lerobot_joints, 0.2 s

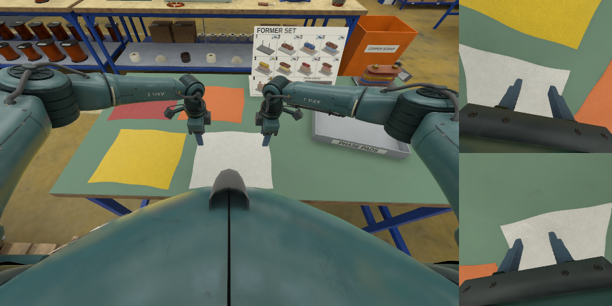R joints 76 25 -97 73 -99 74 -39, 530 -134 910, 0 -1 -100, -100 1 0, 50. L joints 83 19 -109 70 -89 68 -39, 533 107 912, 0 -1 -100, 100 -1 0, 50. Torso joints 503. Base. Head 0 55. Camera 101 0 1420, 57 0 -82, 0 -100 0
{"right_j1.pos": 75.6, "right_j2.pos": 24.8, "right_j3.pos": -96.9, "right_j4.pos": 72.9, "right_j5.pos": -99.4, "right_j6.pos": 74.1, "right_j7.pos": -39.1, "right_grip.pos": 45, "left_j1.pos": 82.5, "left_j2.pos": 19.3, "left_j3.pos": -108.6, "left_j4.pos": 70.0, "left_j5.pos": -89.4, "left_j6.pos": 67.5, "left_j7.pos": -39.0, "left_grip.pos": 46, "t1.pos": 503.3, "forward.pos": 0.0, "left.pos": 0.0, "turn_left.pos": 0.0, "pan.pos": -0.1, "tilt.pos": 55.1}

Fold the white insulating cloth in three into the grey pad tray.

{"right_j1.pos": 74.5, "right_j2.pos": 24.3, "right_j3.pos": -97.2, "right_j4.pos": 71.9, "right_j5.pos": -100.0, "right_j6.pos": 73.0, "right_j7.pos": -39.3, "right_grip.pos": 45, "left_j1.pos": 81.4, "left_j2.pos": 18.9, "left_j3.pos": -108.9, "left_j4.pos": 69.2, "left_j5.pos": -89.9, "left_j6.pos": 66.6, "left_j7.pos": -39.2, "left_grip.pos": 46, "t1.pos": 503.2, "forward.pos": -0.2, "left.pos": -0.2, "turn_left.pos": 0.0, "pan.pos": 0.0, "tilt.pos": 55.1}
